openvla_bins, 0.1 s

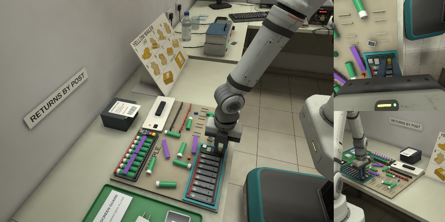R 188 131 761, 5 75 66, 94 18 -28, 16. Base. Camera 1408, -5 -75 -66

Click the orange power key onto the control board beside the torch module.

128 126 126 128 128 128 36 128 128 128
